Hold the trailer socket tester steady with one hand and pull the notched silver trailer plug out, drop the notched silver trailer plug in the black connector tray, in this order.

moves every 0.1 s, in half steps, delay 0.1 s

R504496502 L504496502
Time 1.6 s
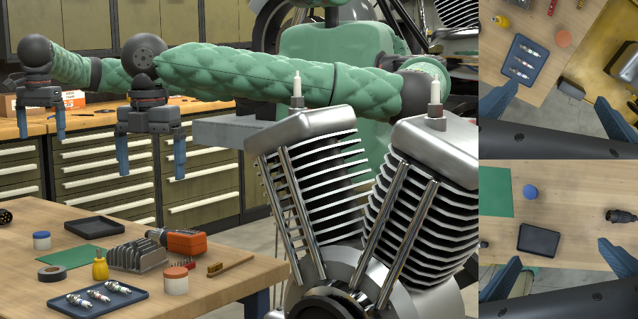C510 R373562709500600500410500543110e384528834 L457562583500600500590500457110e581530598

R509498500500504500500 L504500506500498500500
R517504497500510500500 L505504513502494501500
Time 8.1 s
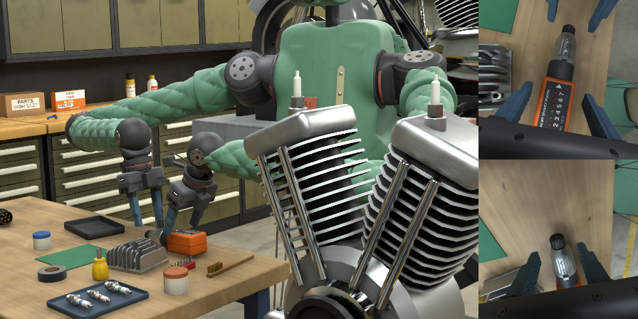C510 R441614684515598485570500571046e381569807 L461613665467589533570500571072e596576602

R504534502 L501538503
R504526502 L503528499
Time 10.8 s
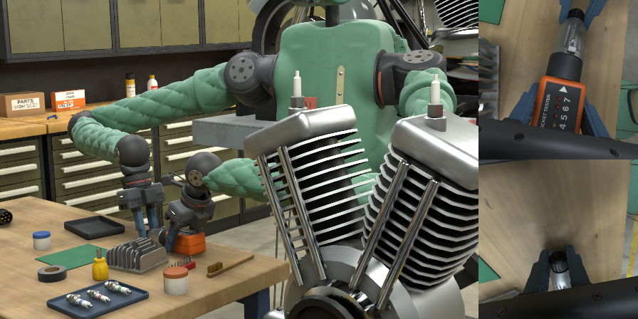C510 R440623686516597483573500569023e382568812 L460622666467588534571500570052e596581604

R500498513502510501500 L510496494498500499500
R505498518502516501500
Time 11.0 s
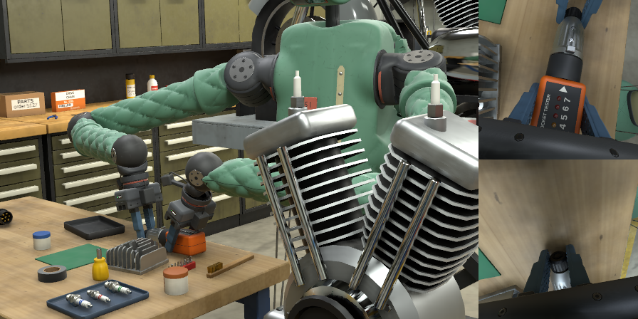C510 R439623685517597485568500574023e382569810 L460622666466588533569499572052e596581604

R487498503501492503500
R484498497503486504500
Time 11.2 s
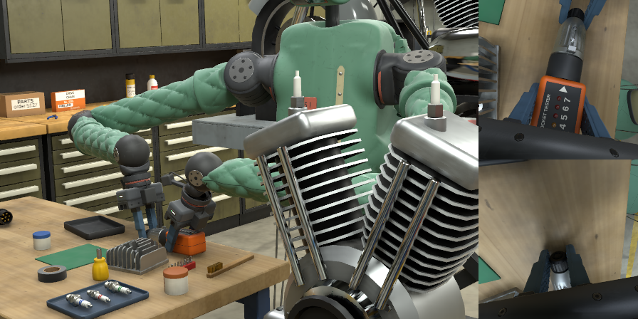C510 R440623687516597483573500569023e382568812 L460622666467588534571500571052e596581604

R498498513503510504500
hold
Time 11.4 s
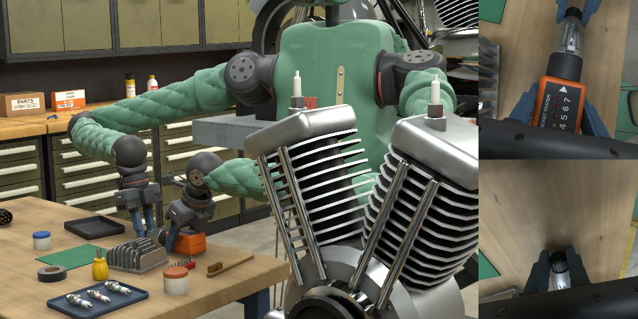C510 R439623685517597485567500574023e382569810 L460622666466588533569499572052e596581604

R487498503501492503500
R483498498501486503500
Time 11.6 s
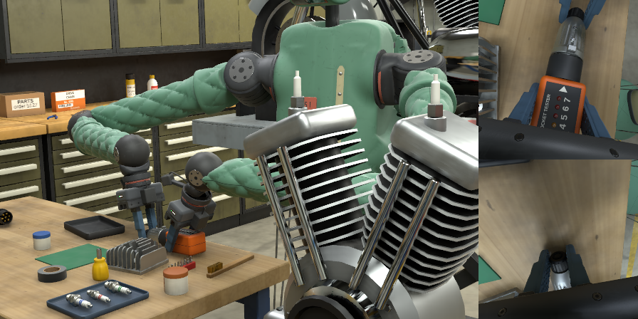C510 R440623687516597483573500569023e382568812 L460622666467588534571500571052e596581604

R498498513502510501500
R503498517503516504500
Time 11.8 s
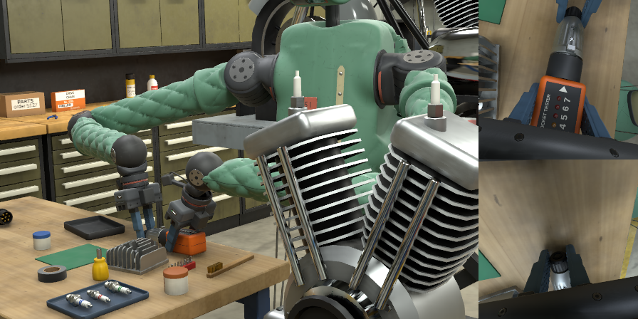C510 R439623686517597484568500574023e382569811 L460622666466588533569500572052e596581604

R486496502503492504500
R484498497 L509496491
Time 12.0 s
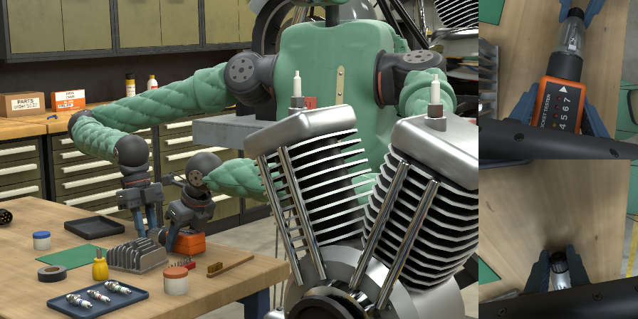C510 R440623687516597483573500569023e382568812 L460622667467588534571500571052e596581604

R500498513502510501500
R503498517501516503500
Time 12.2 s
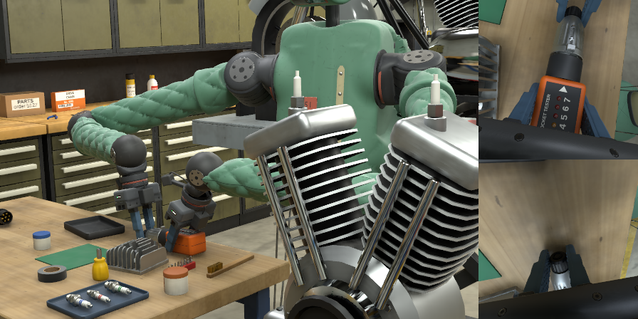C510 R439623686517597485568500574023e382569811 L460622666466588533569499572052e596581604

R487498503501492503500
hold
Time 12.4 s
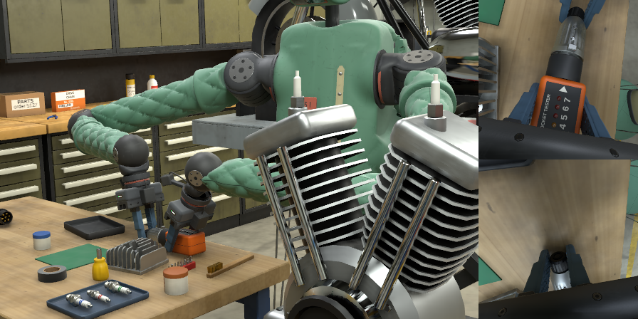C510 R440623687516597483573500569023e382567812 L460622667467588534571500571052e596581604

R498498513503510504500
R503498517503516504500
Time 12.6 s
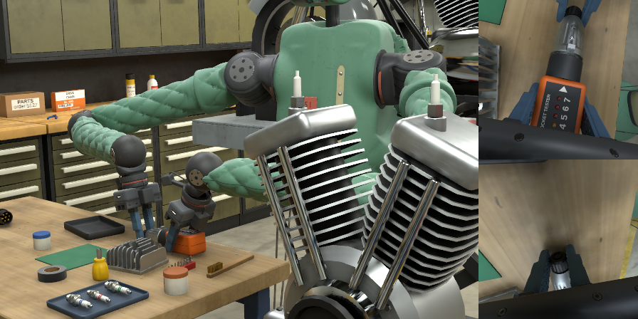C510 R438623686518597484568500574023e382568811 L460622666466588533570500572052e596581604

R487498503501492503500
R483498498501486503500
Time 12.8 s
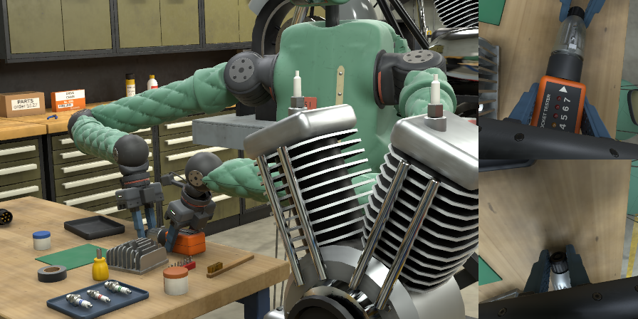C510 R439623687516597483573500569023e382567813 L460622666467588534571500571052e596581604

R498498513503508504500
hold
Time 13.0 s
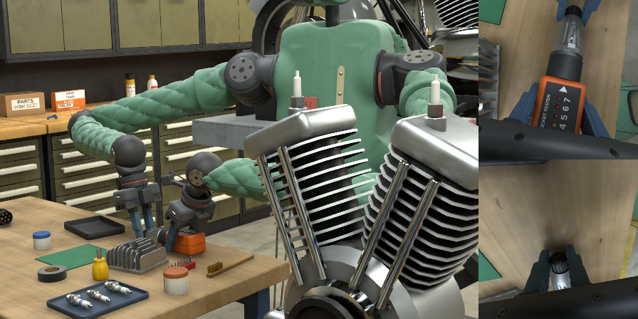C510 R438623686517597484568500574023e382568812 L460622666466588533570500572052e596581604

R487498503501492503500
R484498497501486503500
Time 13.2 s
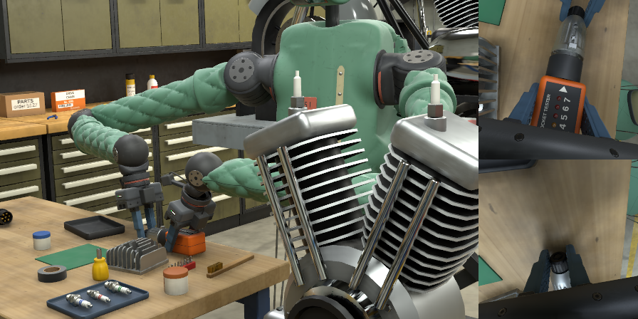C510 R439623687516597483573500569023e382567813 L460622666467588534571500571052e596581604

R498498513502510501500
R505498518504516502500
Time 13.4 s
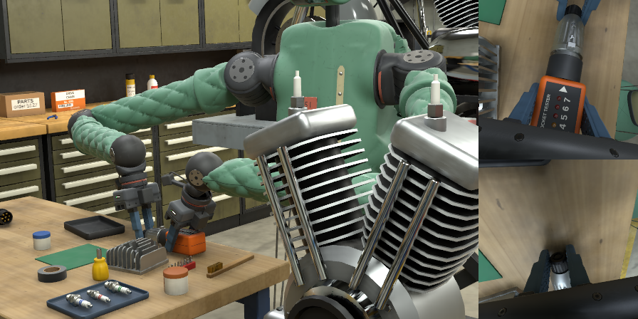C510 R438623686517597484568500574023e382568812 L460622666466588533570500572052e596581604

R488498501503492504500
R484498497
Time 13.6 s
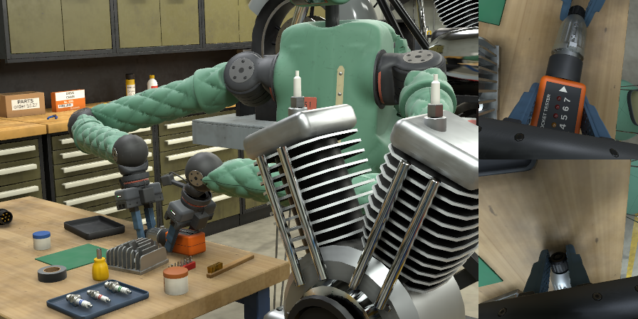C510 R439623688516597483573500569023e382567813 L460622666467588534571500571052e596581604

R500498513502510501500
R507498521502520501500
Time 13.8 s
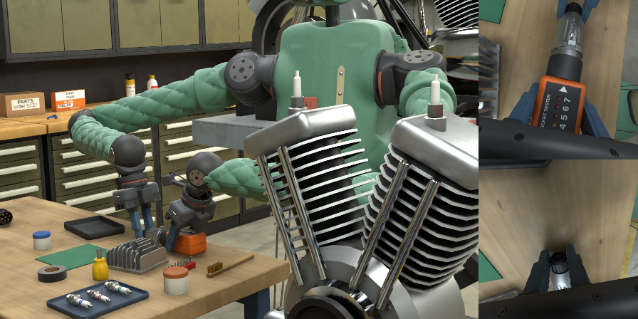C510 R438623687517597485568500574023e382568812 L460622666467588533570500571052e596581604

R499498511501504503500
R489498499501490503500
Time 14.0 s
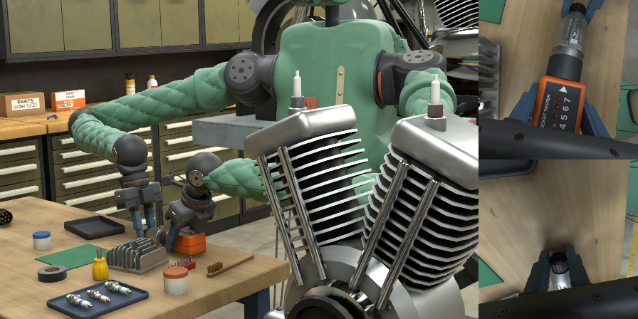C510 R439623688516597483574500568023e382566814 L460622666467588534570499571052e596581603

hold
hold
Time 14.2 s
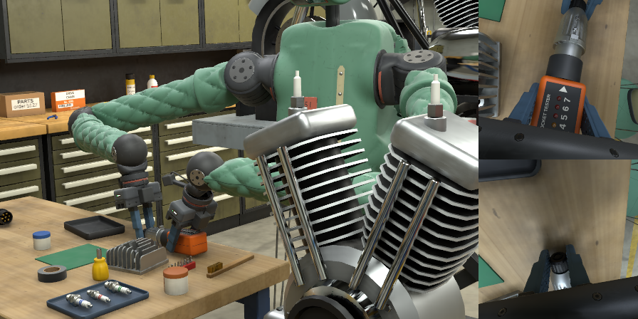C510 R438623688516597484571500570023e382566814 L461622665467588533570500571052e597581603

hold
R494498508
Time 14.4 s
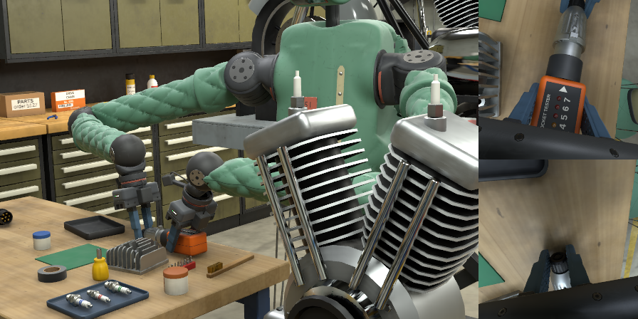C510 R437623688516597484570500571023e382566814 L461622665467588533570500571052e597581603

R485496517
R476488526
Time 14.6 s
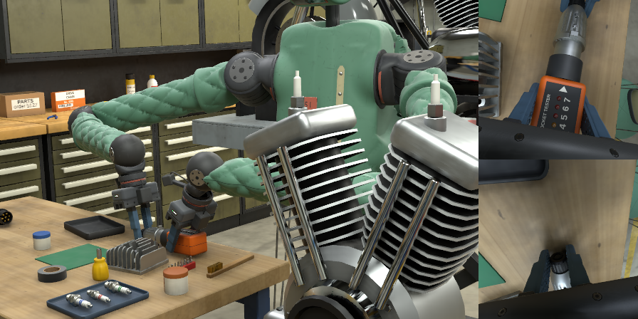C510 R436623689516597484570500571023e382565814 L460622665467588533570500571052e597581603

R472472531
R470440530
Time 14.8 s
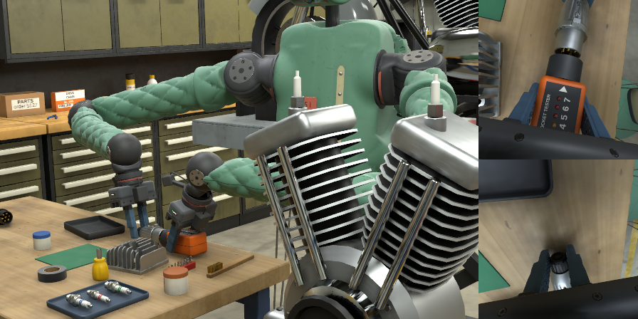C510 R433622692515598485571500571023e382561817 L460622665467589533570499571052e597581603

R469412527 L504498502500500500533
R466400528
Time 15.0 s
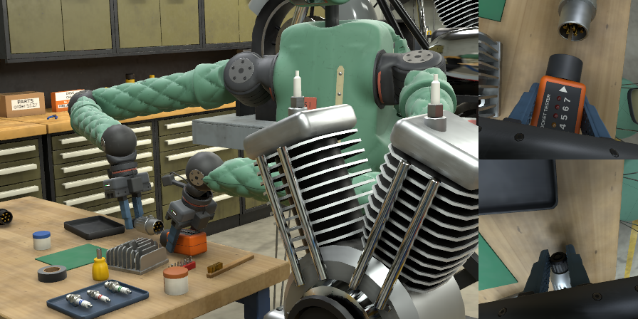C510 R430615695515598484571500571023e381553821 L460622665467589533570499571052e597580603

R459400533500502500500
R444424546
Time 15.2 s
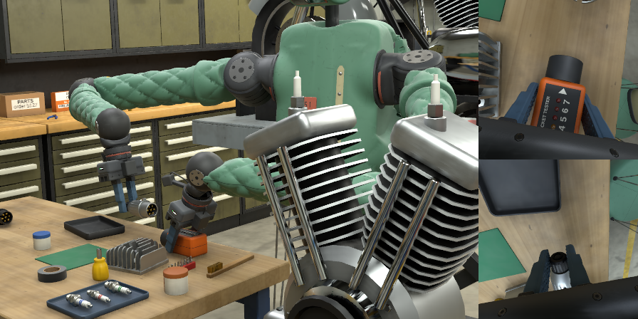C510 R426605698515598484571500571023e382544826 L461622665467589533570499571068e597581603

R427452558500502500500 L502496501
R416482566
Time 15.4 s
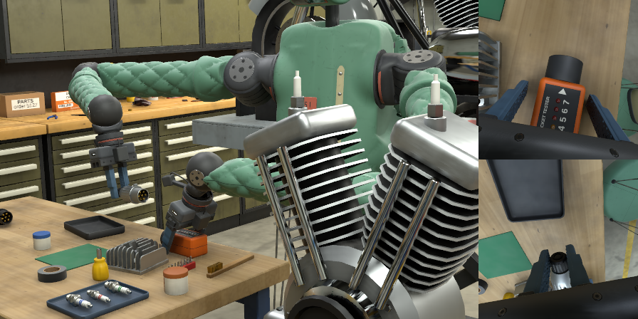C510 R420598703515598484571500570023e383532832 L461622665467589533570499571085e597581603

R414504567500502500500
R420514563 L503488499
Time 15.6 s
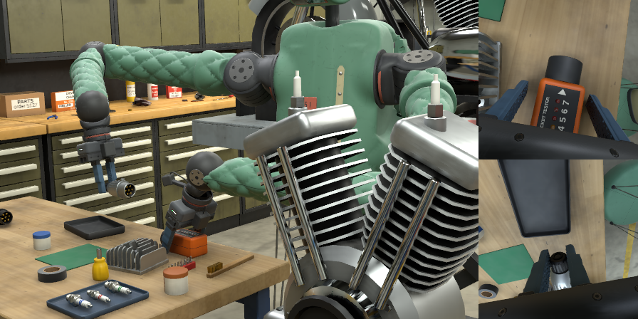C510 R411597709515598484572500570023e387517839 L461622665467589533570499571085e597580603

R425514557500502500500e526444528 L503478499
R445510544e516472517 L504460500
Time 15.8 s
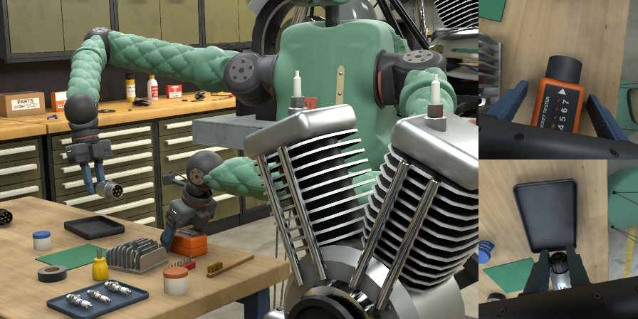C510 R402599716515598484572500569023e392506843 L461621665467589533570499571085e597580603

R464504532e508488506 L505446498
R484500514e499504502 L511434492
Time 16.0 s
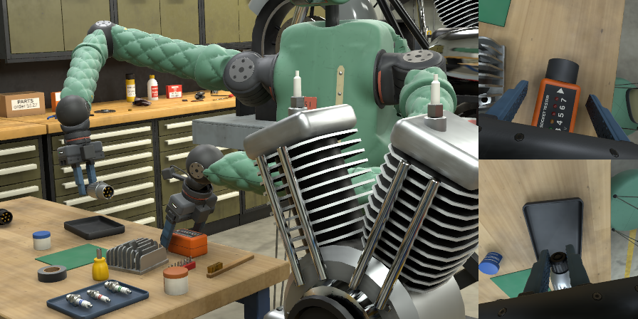C510 R397600720515598484572500569023e394501846 L461616665467589533570499571085e597578603

R496496507501502503500 L515430487
R504496502 L521430484
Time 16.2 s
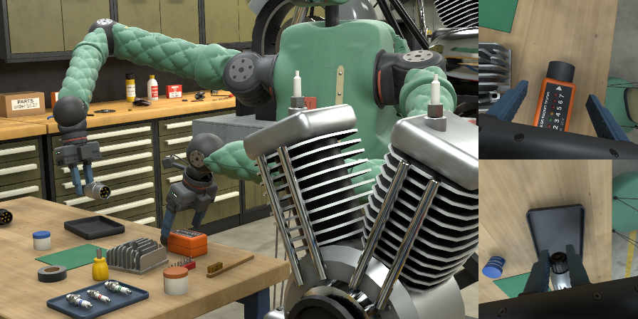C510 R395601721515598484572500569023e395499847 L462610664467589533570499571085e597575601

R504496502500500500500 L525432481
L527440477
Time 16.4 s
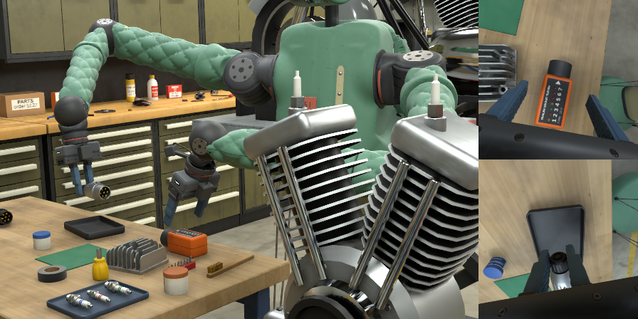C510 R395601721514598485573500569023e395499847 L464603662467589533570499571085e598572600

L527446477
L522462482
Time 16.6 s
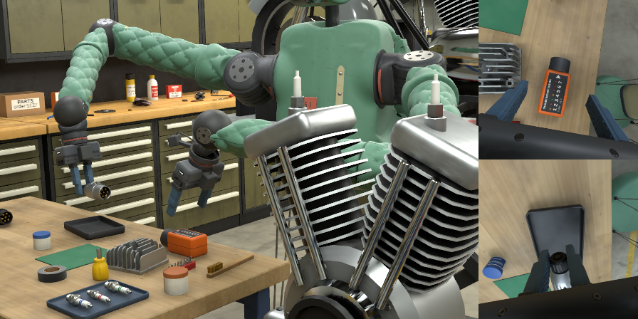C510 R395601721515598485573500569023e395499847 L466597660467589533570499571085e601568599

L514474489
L509486495
